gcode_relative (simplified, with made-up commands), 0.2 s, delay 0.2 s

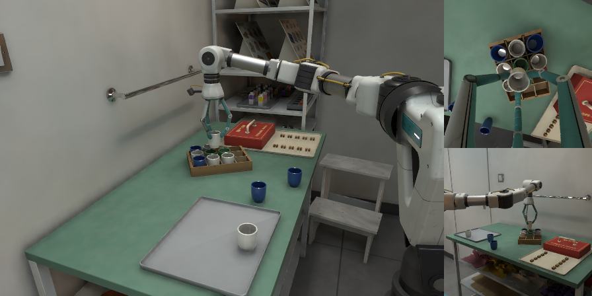R 613 -499 137, 0 0 -100, -34 -94 0, 41, tips 0 -25 198, 24 14 199, -23 14 199. Base. Camera 295 627 548, 23 -90 -37, -97 -24 -3

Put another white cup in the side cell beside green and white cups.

G91 G1 X-2.2 Y-15.7 Z-8.9 A0.0 B0.0 C0.0 S26.3
